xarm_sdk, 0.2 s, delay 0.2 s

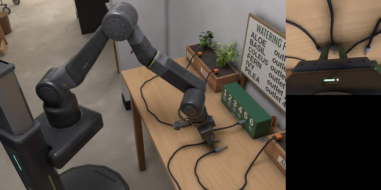R 247 -610 16, 24 -24 -94, 71 70 0, 31. Base. Camera -540 -871 905, 63 46 -62, 54 -84 -7
arm.set_servo_cartesian([246.8, -609.5, 15.6, -179.8, 20.0, 134.7])
arm.set_gripper_position(236)
base.move(0.0, 0.0, 0.0)

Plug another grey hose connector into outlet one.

arm.set_servo_cartesian([246.9, -609.4, 15.9, -179.8, 19.9, 134.7])
arm.set_gripper_position(58)
base.move(0.1, -0.1, 0.0)
